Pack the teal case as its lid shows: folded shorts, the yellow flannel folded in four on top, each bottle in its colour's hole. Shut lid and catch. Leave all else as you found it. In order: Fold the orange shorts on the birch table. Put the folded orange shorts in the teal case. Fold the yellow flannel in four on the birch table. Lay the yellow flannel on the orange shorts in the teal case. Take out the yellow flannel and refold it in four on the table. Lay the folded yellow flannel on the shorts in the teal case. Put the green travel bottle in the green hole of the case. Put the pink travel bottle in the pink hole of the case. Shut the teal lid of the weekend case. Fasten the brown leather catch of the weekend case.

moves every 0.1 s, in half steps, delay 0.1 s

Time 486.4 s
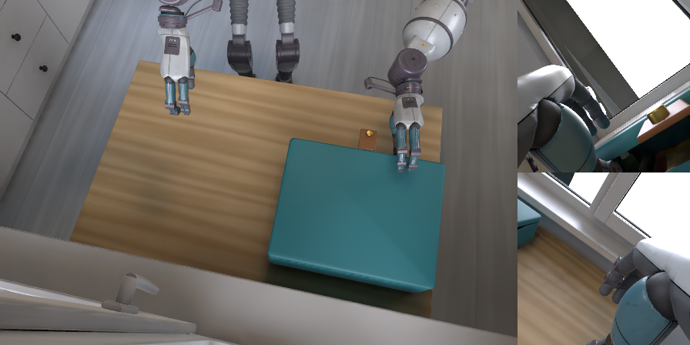C568 R445715385498598483488483402065t521516653i530601655m506601655e344633458 L580737348500562421507578562047t521476653i530409654m506408654e643723505

L500506504
L499506503
L500504500
hold
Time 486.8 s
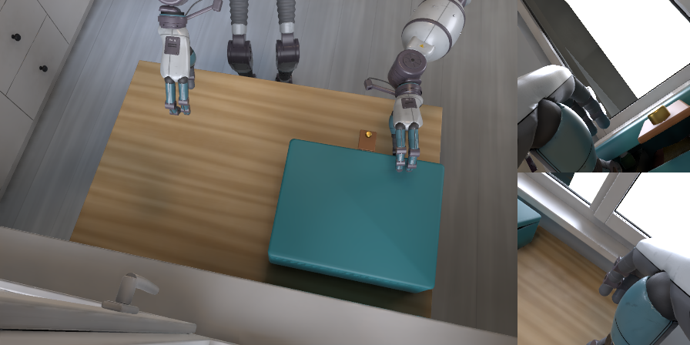C568 R445715385498598483488483402065t521516653i530601655m506601655e344633458 L580738349499561421507579561046t521476653i530409654m506408654e642725507

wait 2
L501500502
hold
L499502503500498500500
L500502504
L500502504
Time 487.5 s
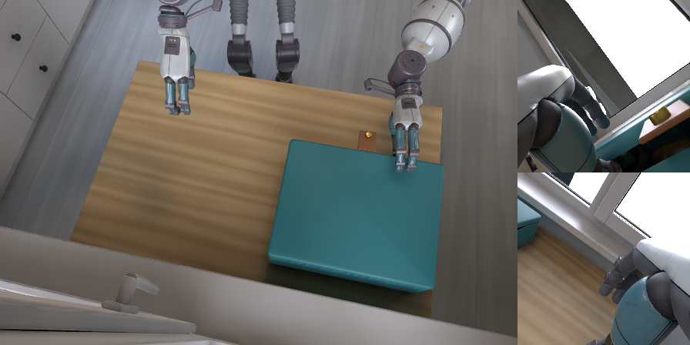C568 R445715385498598483488483402065t521516653i530601655m506601655e344633458 L580739349499561421507579561046t521476653i530409654m506408654e642725507

L502502504
L502502504501500497500
L501502506
L501500506
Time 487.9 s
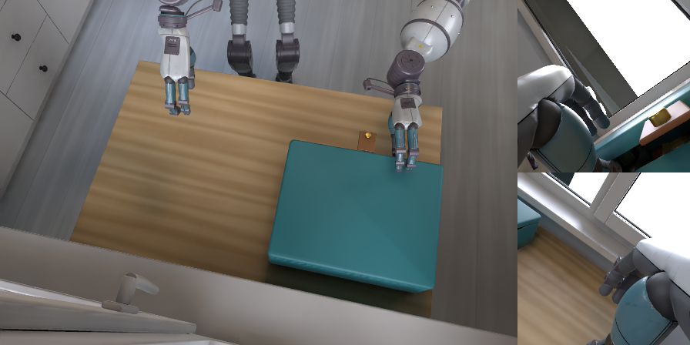C568 R445715385498598483488483402065t521516653i530601655m506601655e344633458 L580740350500561421507579561046t521475653i530409654m506408654e642726508

L501500506t500498499
L503502505
hold
L500504504
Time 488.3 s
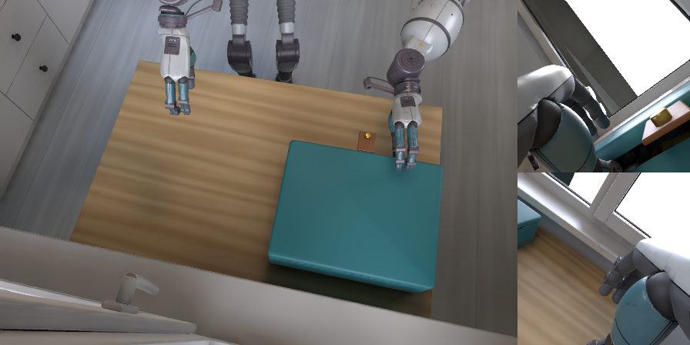C568 R445715385498598483488483402065t521516653i530601655m506601655e344633458 L581740351500561421508579561046t521475653i530409654m506408654e643725509

L500504504
L500506504t500499500
L501506502
L501506502t500500501
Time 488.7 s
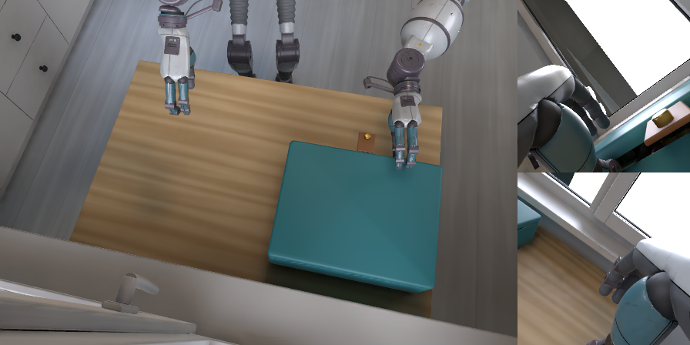C568 R445715385498598483488483402065t521516653i530601655m506601655e344633458 L581741352500561421508579561045t521474652i530409654m506408654e643725509

L501506502t500501501
L499506503
L500506500t500501500
L501504502
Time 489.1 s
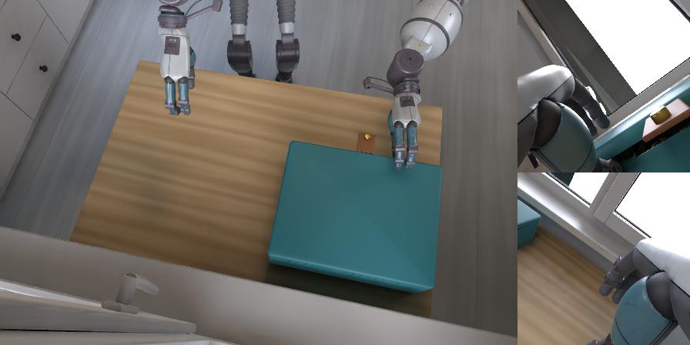C568 R445715385498598483488483402065t521516653i530601655m506601655e344633458 L581742352500561421508579561046t521475653i530409654m506408654e642726510

L502504504
L501502506
hold
hold
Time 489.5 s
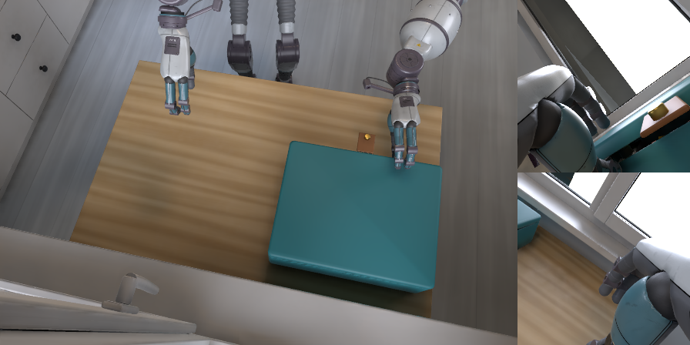C568 R445715385498598483488483402065t521516653i530601655m506601655e344633458 L581743353500561421508579561046t521475653i530409654m506408654e642727511

hold
R515500499497500499500t501501500i500498500m500499500 L502492504t500499500i500501500m500501500e506490499
R533500499496500500500t501506500i500497500m500498500 L503484505t500498500e512482501
R555500499491500500500t500502500i500499500 L504474507e514476502
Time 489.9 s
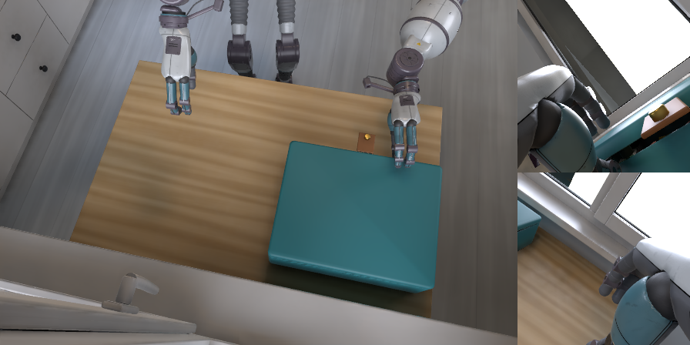C568 R447715384498598482488481402064t521516653i530600655m506600655e345633458 L581742354500561421508579561046t521475653i530409654m506409654e643726511

R572500497487500502500t500504500i500497500m500496500 L505470509t501492499i500504500m500502500e516472501
R581502496486498503500t500504500i500495500m500495500e573488429 L505468506503502501500t500498500i500502500m500503500e521462496
R585502495486498503500m500495500e582490427 L505470502507502501500t500496500i500502500m500501500e524452490
R587502494485500501500t500504500i500495500m500495500e587494428 L504470495513506503500t500487498i500508499m500505499e528434481
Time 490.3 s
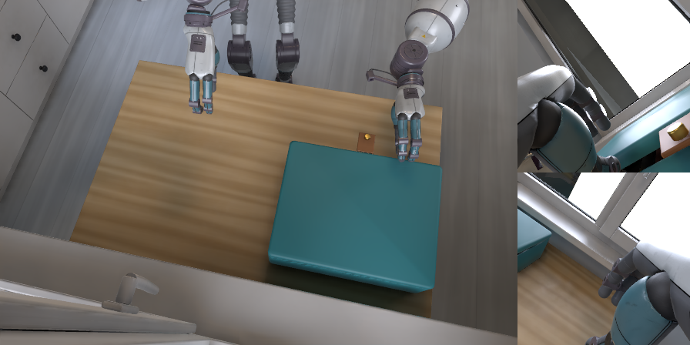C568 R461715384497596473489473404054t522521653i530596655m506596655e356631446 L582736355500562422508578562038t522470653i530412654m506411654e646720511

R587504494487502500500t500503500i500494500m500495500e590500429 L504472491519510502500t499499500i500502500m500502500
R585508495485502501500t500503500i500494500m500495500e593506432 L509472486521512501500t500499500i500504500m500504500
R584510493485500501500t500503500i500494500m500495500e599506438 L511474486522510500500t500502501i500502501m500504501
R586510492486500503500t500504500i500495500m500495500e600508442 L508478485522510500500
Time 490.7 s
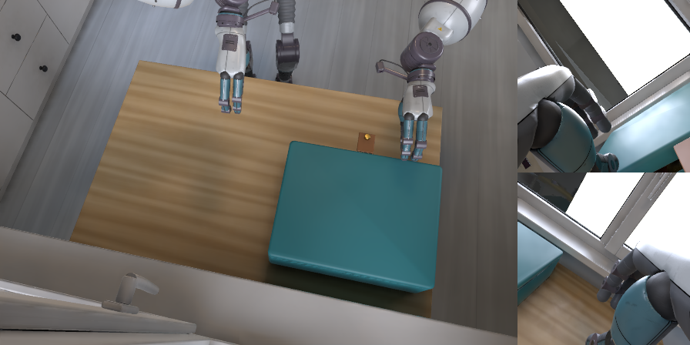C568 R478715382496593464488463408044t522525653i530589655m506590655e374630432 L583731353495571430512570571031t521466653i530416654m506415654e652706506

R586510492486500503500t500504500i500495500m500495500e601514446 L507478483521512502500t500497500i500504500m500505500
R585512495485502501500t500504500i500496500m500495500e605518451 L507482483521512502500t500498500m500501500
R584514493485502501500t500504500i500495500m500495500e603520456 L509486482521510502500t501490498i500508498m500504499
R585512495485500501500t500504500m500496500e602518463 L507492483521510501500t500499500i500503500m500503500
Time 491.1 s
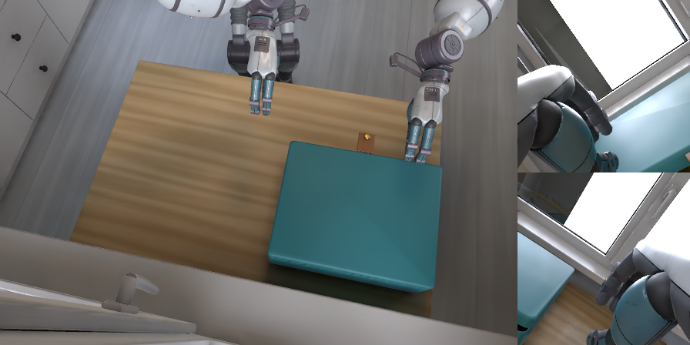C568 R496717380494589455488454412034t522529653i530583655m506584655e395633420 L584728350490581442517559579024t522464653i530420654m506419655e655692501

R586512496486500503500t499504500i500496500m500496500e603520468 L505494484520510499500t499498500i500503500m500505500
R585514499487500502500t499505500m500497500e603520474 L503498485520510499500t499502501i500499501m499500500
R585514499487500502500t500505500i500496500m500496500e599522478 L503496483518510500500t500492498i500505499m500502499
R585514499487500502500t500505500e599526483 L503500483518508500500t500501500i500501500m500501500
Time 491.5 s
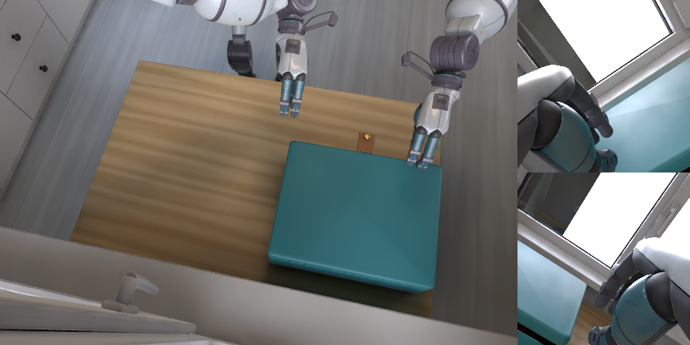C568 R513720379493584447489446417025t521534653i530579655m506579655e416637414 L585727347487588455523547585018t521461653i530424654m506422654e655685495

R585516499487500502500t500505500i500496500m500496500e599528487 L502500481517508498500t500498500i500503500m500504500
R585516499487500500500t500505500e601526491 L502498481519508497500t500500502m500504501
R583522500487500500500t500505499i500495499m500498499e599528496 L499502485519510497500t500498501i500503500m500505500
R583524496487500502500t501514496i500489497m500495498e589546497 L500504487520510499500t500497500i500502500
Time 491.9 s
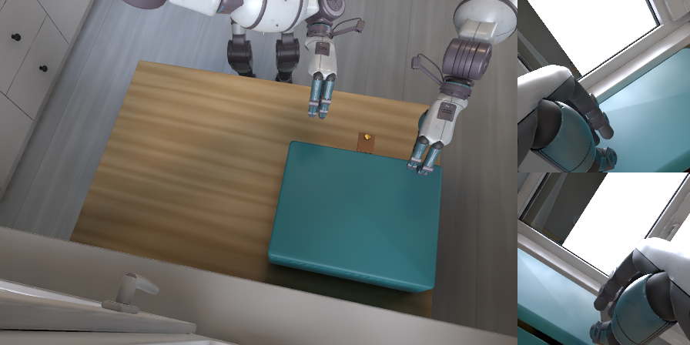C568 R528722379492580440489440421016t521539653i530575655m506575655e437642411 L585727344486593465528537588012t521459653i530427654m506426654e653682488

R582520489487502502500t500502500i500497500m500497500e575568497 L501498484518508500500t500495498i500504499m500502499
R580526486487500502500t500501501m500497501e557594498 L502506486519508497500t500499500i500500501m500501500
R578530480487500500500t499497502i500501501m500497501e547604500 L502514486519508497500t500497500i500503500m500503500
R573532476485500501500t500502501i500496500m500495500e548604507 L500520487519508497500i500503501m500504501
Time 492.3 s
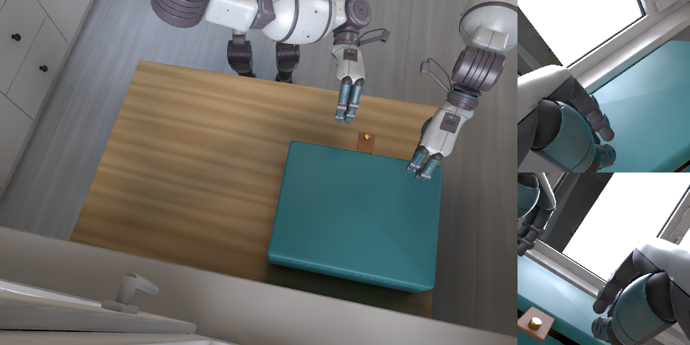C568 R545727377490574434489433426005t522545652i530570654m506572654e453655410 L585729342485597479534525591005t522455652i530430654m506429654e650683481

R569538476487498502500t500504500i500495500m500495500e546600510 L500534491519508497500t500496500i500506500m500505500
R557532480489498501500t500505500i500495500m500495500e533586512 L501532493514506497500t500496500i500505500m500505500
R540522482491498500500t500505500e522568511 L502524495511504499500
R520512490t500504499i500497499m500498499e508542507 L501512497506502499500t500496500
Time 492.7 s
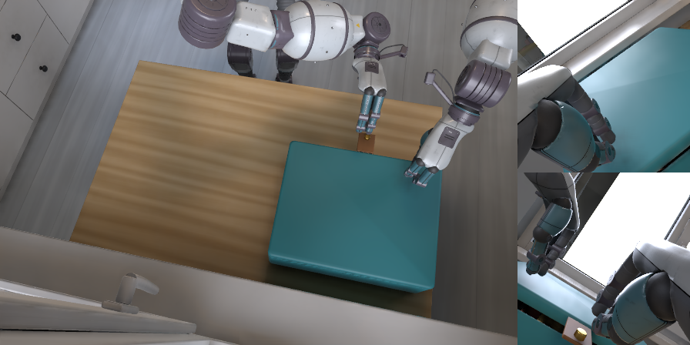C568 R561734372488568428490427432000t522548653i530566655m506566655e462675412 L585735341486599493540512591000t522452653i530434655m506435655e646684474

Rt501515495i499489496m500495498 Lt500495498i500505498m500502499
Rt503527489i499482492m501491496 L498500501t501484494i500512495m500505497
Rt502521492i499485494m501494497 Lt502481493i499514494m500506497
Rt502512496i499491497m500498499 Lt501489497i499509497m500503499
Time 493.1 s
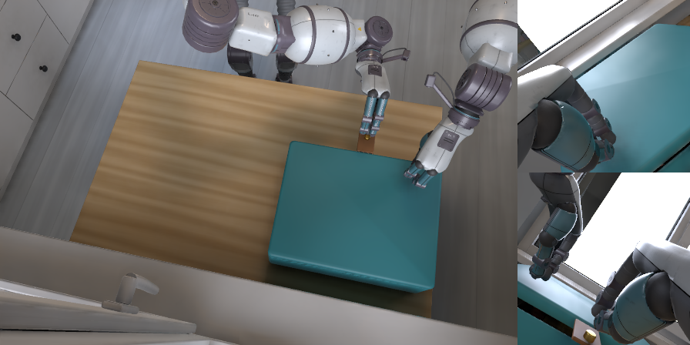C568 R562735371489567427490426434000t521553652i531564654m506561653e463680413 L585736341486599495541510591000t521449652i530436654m506438653e645685473

Rt500503499i499497499m500501501 L500502500t501498499i500503499m500499501
Rt500499499i500499499m500502501 L500504500t501501500i501501500m500498501
R500500500m500502501 L500504500
Rm500501500 L500506500i500501499
L500506500
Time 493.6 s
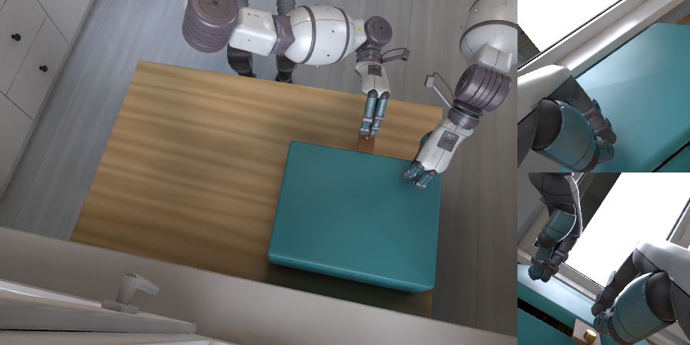C568 R562735371489567427490426434000t521550652i531565654m506563654e463680413 L585736341486599495541510591000t521450653i531435655m506437654e645685473

Ri500499500 L500508500
L500506500
Ri500498500 L500506500i500502500
L500506500
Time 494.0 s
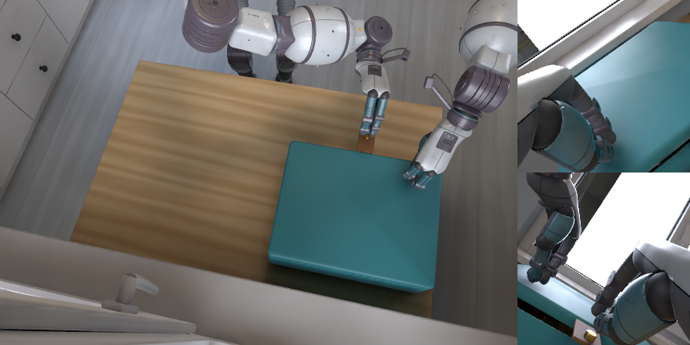C568 R562735371489567427490426434000t521550652i531565655m506563654e463680413 L585738341486599495541510591000t521450653i531435654m506437654e645685473

L500508500t500498499
Ri499498499 L500508500t501493498i499506498m500502499
Rt501503500 L500510500t503480493i499514494m501506497
L499510498t504469486i498521490m501510495
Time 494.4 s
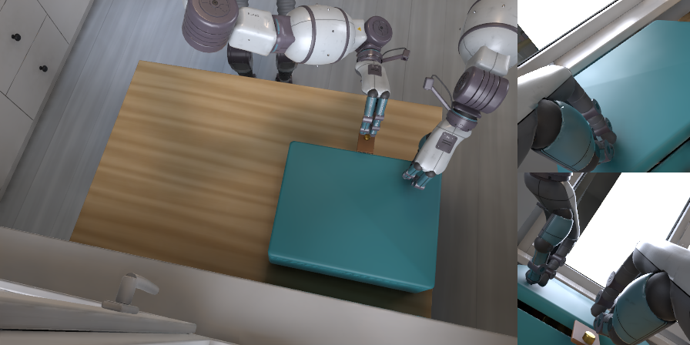C568 R562735371489567427490426434000t521550652i531564655m506563654e463680413 L585739341486599495541511591000t521450652i531436655m506437654e645686473

L499512498t504472487i498520490m501508495
L499512498t504473487
L502512499t505472486i498521489m501508496
L502514499i498522489
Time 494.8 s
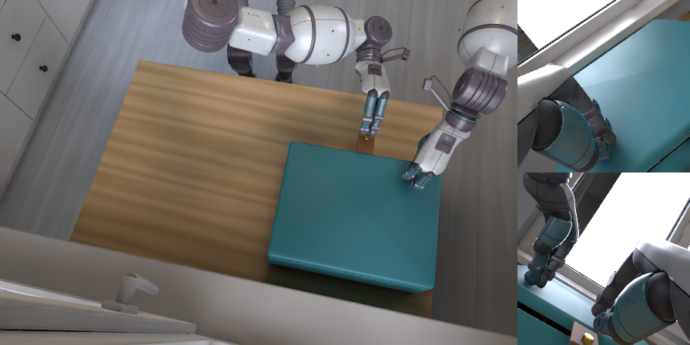C568 R562735371489567427490426434000t521551653i530565655m506563654e463680413 L585739341486599495541511591000t520446651i530436654m506439653e645686473

L501514497
L499514498t505472487
L500514500i497521490
L500514500
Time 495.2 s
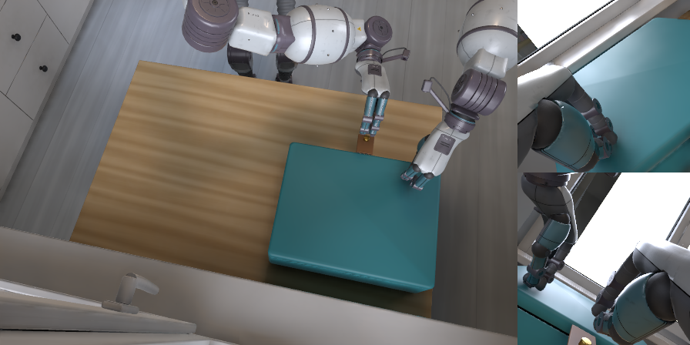C568 R562735371489567427490426434000t521551653i530565655m506563654e463680413 L585741341486599495541511591000t521446651i532437654m506440652e645687473

L500514500
L502514499i499523489
Rt500502499 L502516499
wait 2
L502518499
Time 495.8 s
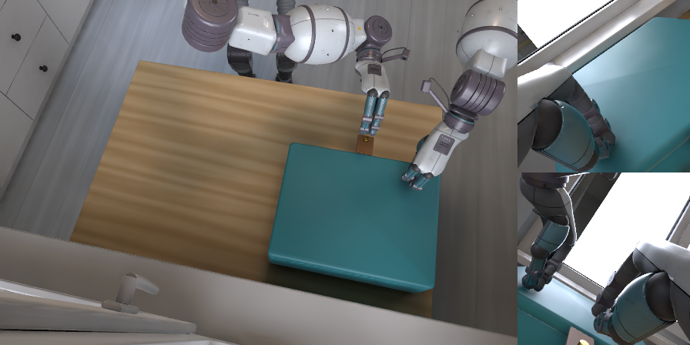C568 R562735371489567427490426434000t520550652i530565655m506563654e463680413 L585741341486599494541511591000t520446651i529436655m506440652e645687473

L500522500
L499526498
hold
L499528498
L499530498
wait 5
Rt501502500
hold
hold
R502506495
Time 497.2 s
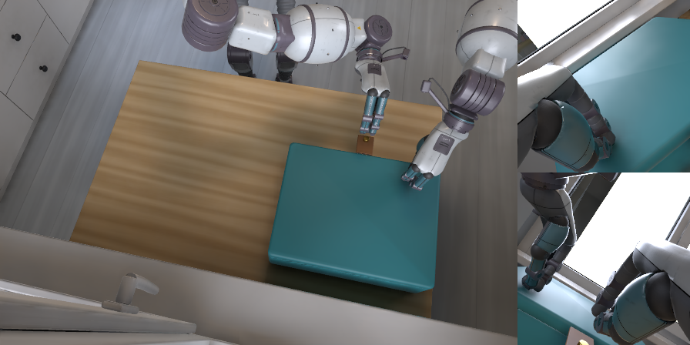C568 R562734371489567426490426434000t520550653i530565655m506563654e463680413 L585741341486599494541511591000t520446651i529436655m506440652e645687473

R504508494e501514502
R504512495e497526504
R504514495e497530504
R504516494e500526504
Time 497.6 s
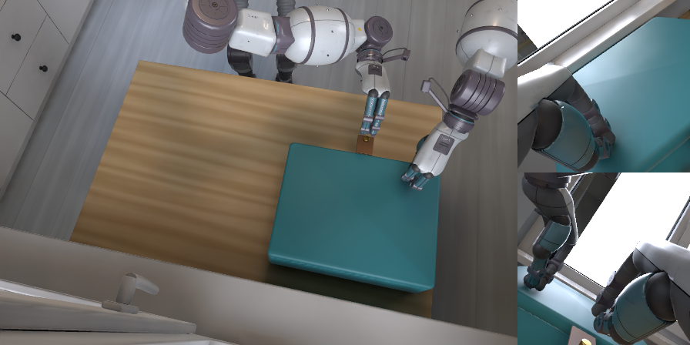C568 R562735371489567427490426434000t520550653i530565655m506563654e463682414 L585741341486599494541511591000t520446651i529436655m506440652e645687473

R504516494e500524504
R504516494e500522504
R504518495500502500500e500524504
R504516494e500522504
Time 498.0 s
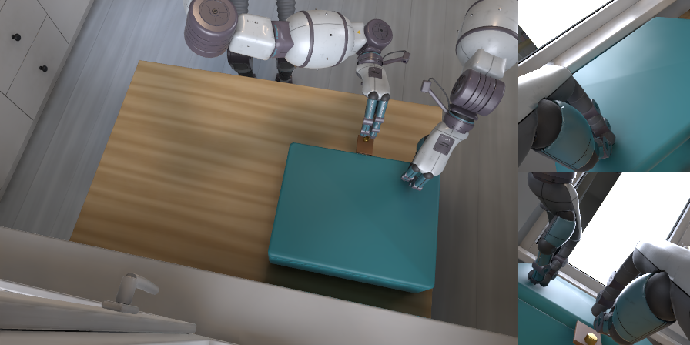C568 R563738371489567427490426434000t520550653i530565655m506563654e463687414 L585741341486599494541511591000t520446651i529436655m506440652e645687473

R502516495e498522505
R502516495e496520505
R501516497e496522505
R502516499e496522505
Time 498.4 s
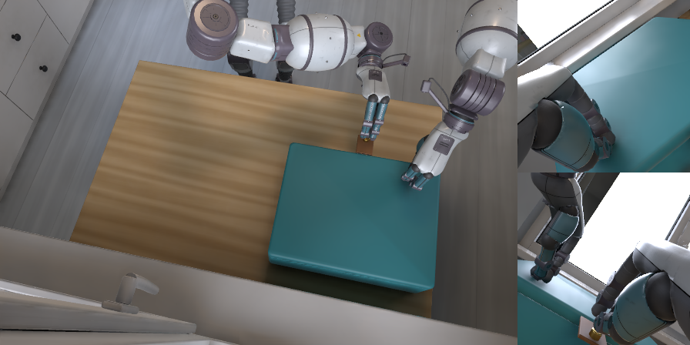C568 R563740371488567427489426434000t520550653i530565655m506563654e463692415 L585741341486599494541511591000t520446651i529436655m506440652e645687473

R502516499e496522506
R502516499e496520506
R502516499e496522506
R502516499e498522505
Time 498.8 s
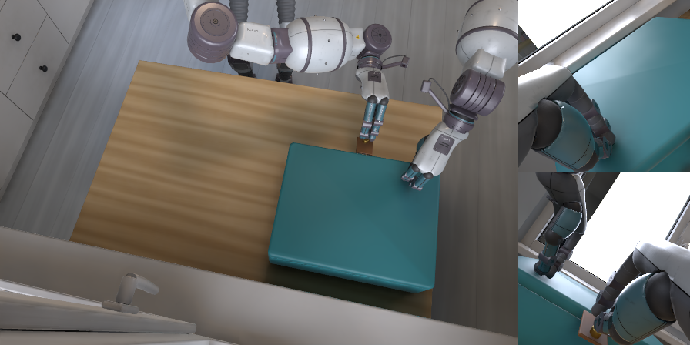C568 R563743372488567426490426434000t520550653i530565655m506563654e462696417 L585741341486599494541511591000t520446651i529436655m506440652e645687473

R502516499e496522506
R501516497e496522506
R501516497e496522506
R502516495e496520506
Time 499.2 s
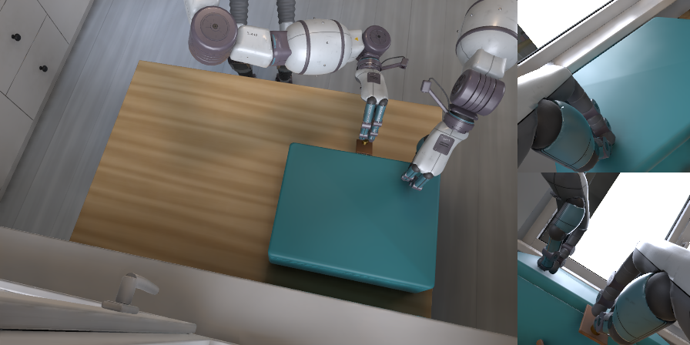C568 R563745372488567427490426434000t520550653i530565655m506563654e461701418 L585741341486599494541511591000t520446651i529436655m506440652e645687473

R502516495e496520506
R502518495e496522506
R501518497e496522506
R503516496e497520508
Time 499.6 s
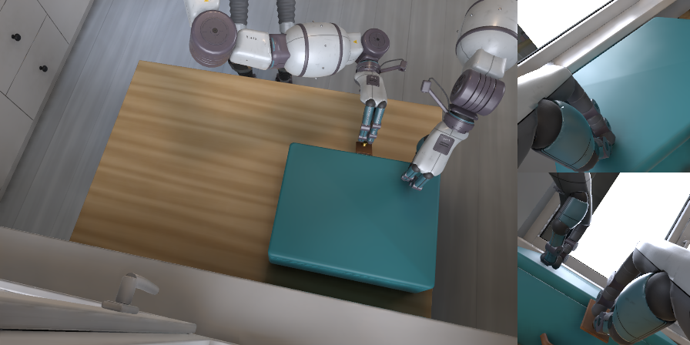C568 R563748372488567427489426434000t520550653i530565655m506563654e461705419 L585741341486599494541511591000t520446651i529436655m506440652e645687473

R502516495e496520509
R502516495e496520509
R499516494e495520507
R500516496e496520506 L499532498
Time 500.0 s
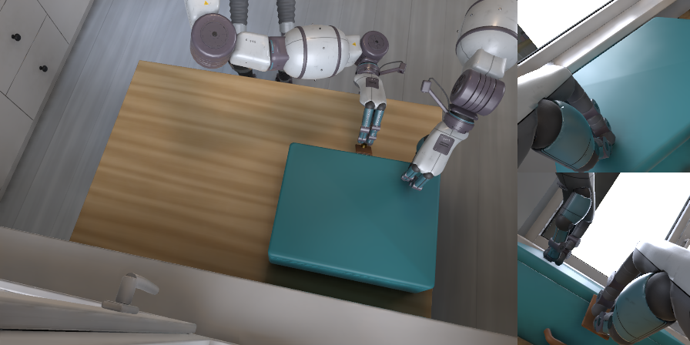C568 R564750372488567427490426434000t520550653i530565655m506563654e460709421 L585741341486599494541511591000t520446651i529436655m506440652e645687473

R501516493e495520507
R500516491e497518508
R499516489e496518509
R500516491e496520509
